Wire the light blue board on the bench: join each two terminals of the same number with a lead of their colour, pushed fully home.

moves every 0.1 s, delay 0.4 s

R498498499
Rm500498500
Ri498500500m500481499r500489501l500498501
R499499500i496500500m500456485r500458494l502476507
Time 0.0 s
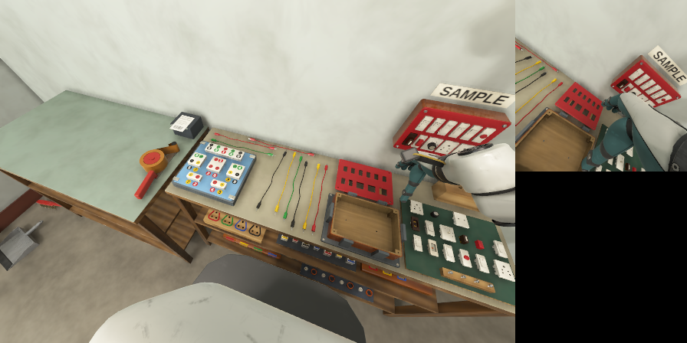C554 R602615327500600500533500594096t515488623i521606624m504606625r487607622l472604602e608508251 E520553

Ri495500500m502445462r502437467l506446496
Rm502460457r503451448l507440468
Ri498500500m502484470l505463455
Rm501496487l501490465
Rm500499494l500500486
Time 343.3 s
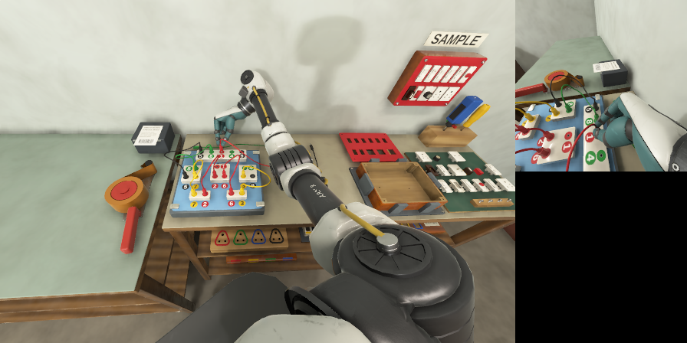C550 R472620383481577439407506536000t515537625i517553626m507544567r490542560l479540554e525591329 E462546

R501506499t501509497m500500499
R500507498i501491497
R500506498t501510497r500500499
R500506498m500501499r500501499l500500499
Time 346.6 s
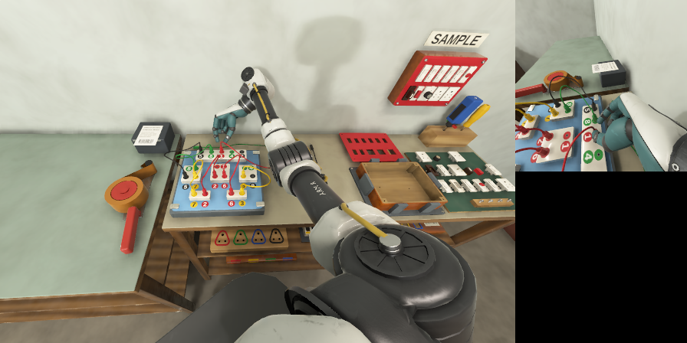C550 R473617385482578440407507537005t515532624i515562625m507544574r490541565l479539559e525588330 E462546

R530477490518515485500
R533484489519516485500
R534490490519515486500
R535495490519515486500
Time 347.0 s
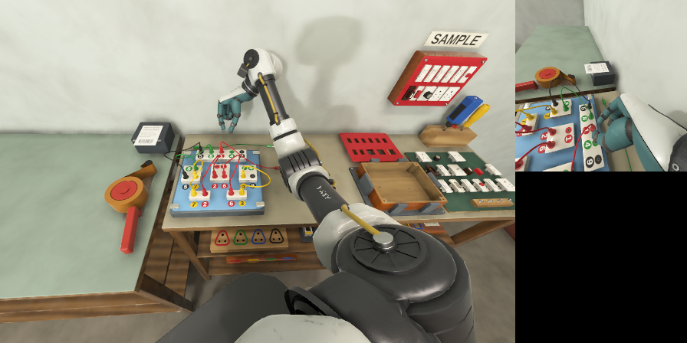C550 R480603384488589456414513549005t515532624i515562625m507544574r490540566l479539559e531592328 E462546

R535497490518516486500
R535498489518517487500
R536500490518517486500
R536506491517517486500
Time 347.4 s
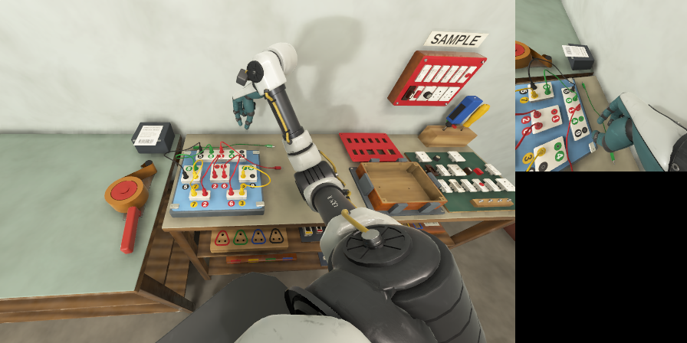C550 R495598382501599484431512571005t515532624i515562625m507544574r490540566l479539559e543599324 E462546

R535514492514519485500
R530522494510520485500
R525529496505521485500
R518534498499521484500
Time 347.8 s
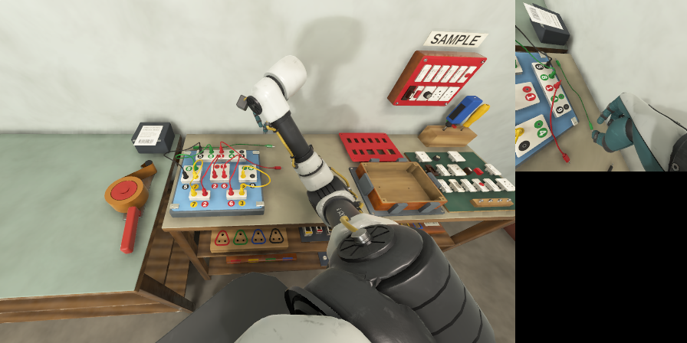C550 R511598379519598508452502588005t515532624i515562625m507544574r490540566l479539559e552606317 E462546

R512538499494522483500
R508539500492520482500
R507538499491516482500
R507533498493510487500
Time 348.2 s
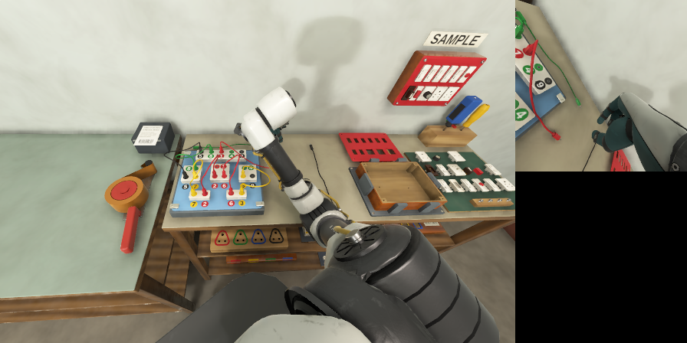C550 R524608377541591511480497598005t515532624i515562625m507544574r490540566l479539559e548617306 E462546

R506525498497504493500
R503513499
R501505499500500499500
hold
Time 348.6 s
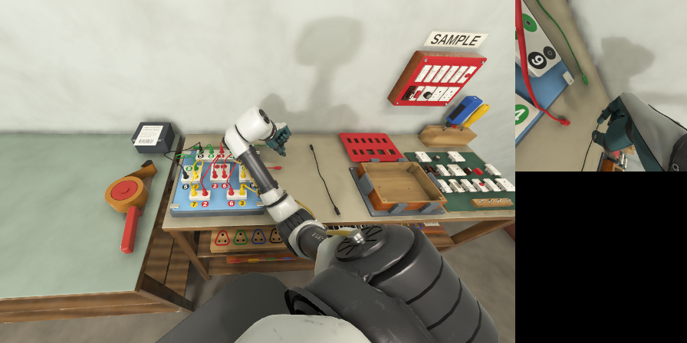C550 R529623376562578488507510599005t515532624i515562625m507544574r490540566l479539559e533622300 E462546

hold
hold
hold
hold
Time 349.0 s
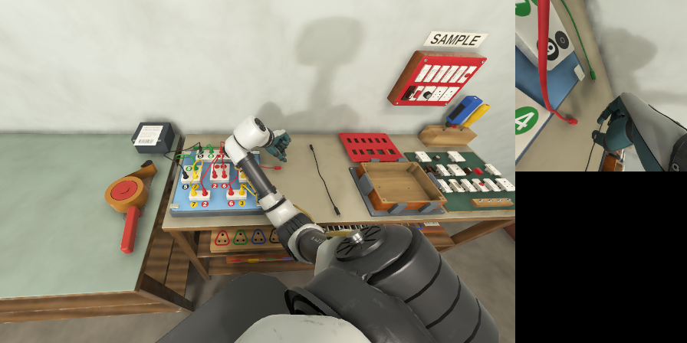C550 R530629376564575486509510599005t515532624i515562625m507544574r490540566l479539559e533623298 E462546

hold
hold
hold
hold
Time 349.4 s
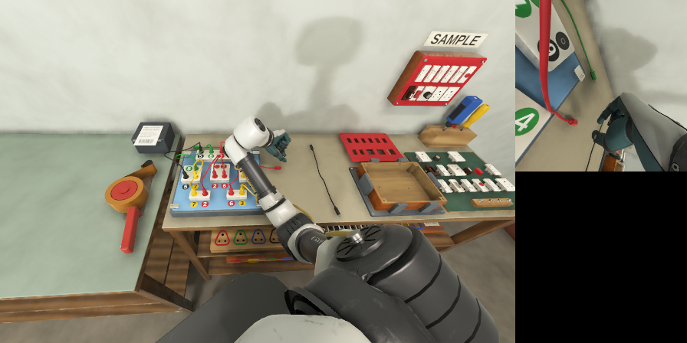C550 R530629376564575486509510599005t515532624i515562625m507544574r490540566l479539559e533623298 E462546

hold
hold
R495503495502493502500
R490508492504486503500
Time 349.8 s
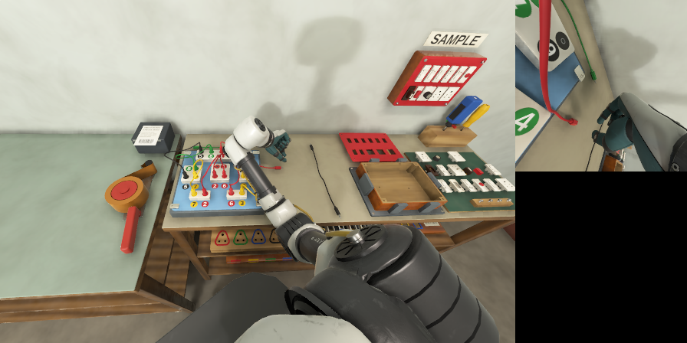C550 R530629376564575486509510599005t515532624i515562625m507544574r490540566l479539559e533623298 E462546

R488511490505483504500
R488510491505483504500
R489511491504483504500
R490511491504484504500
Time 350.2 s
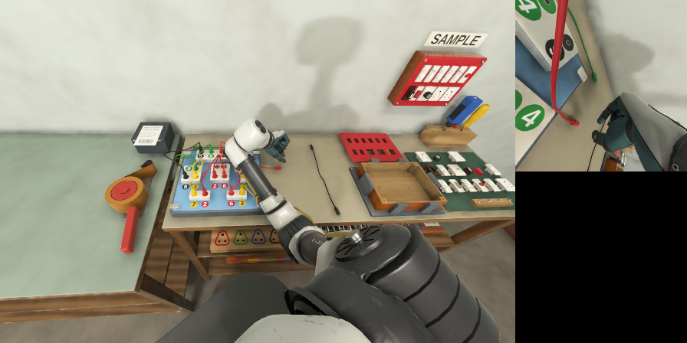C550 R529630376564577492502509600005t515532624i515562625m507544574r490540566l479539559e533624297 E462546

R492511493503490502500
R495509496
R497507499
R498504499
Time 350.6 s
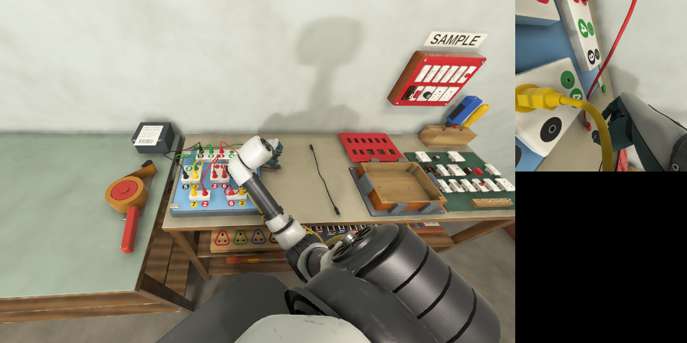C550 R524635373559580512478502597005t515532624i515562625m507544574r490540566l479539559e539629286 E462546

hold
hold
Rt500505500i501496500
hold
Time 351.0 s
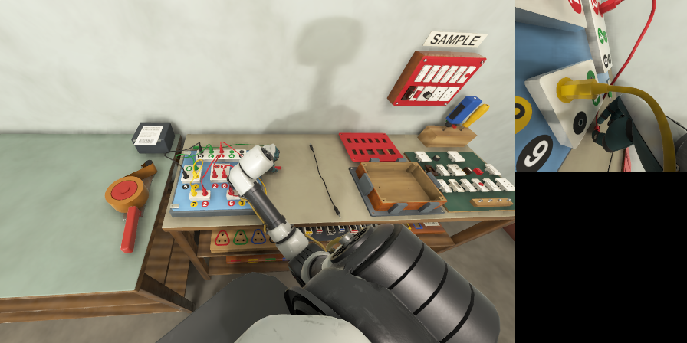C550 R522639373557580517472500596005t515532624i515562625m507544574r490540566l479539559e541631281 E462546

Ri500496500
Rt500504500i500496500
Rt499504500i500496500
Rt500504500i501495500
Rt500502499i500497499
